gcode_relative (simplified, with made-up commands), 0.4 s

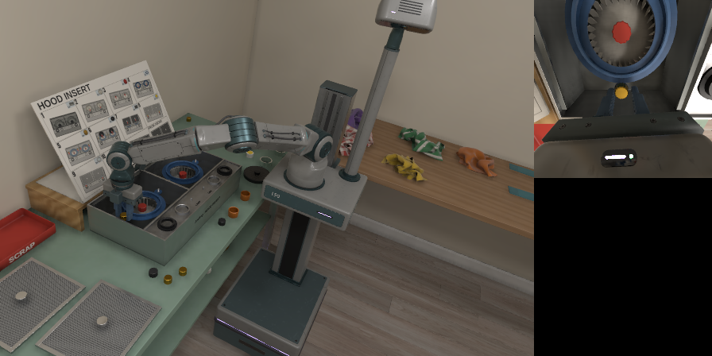R 574 -436 937, 0 0 -100, -10 99 0, 30. Base. Camera 1362 276 1834, -79 -26 -56, -41 90 16

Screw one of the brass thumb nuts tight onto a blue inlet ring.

G91 G1 X-0.5 Y-0.2 Z1.5 A0.1 B-0.3 C49.4 S29.8
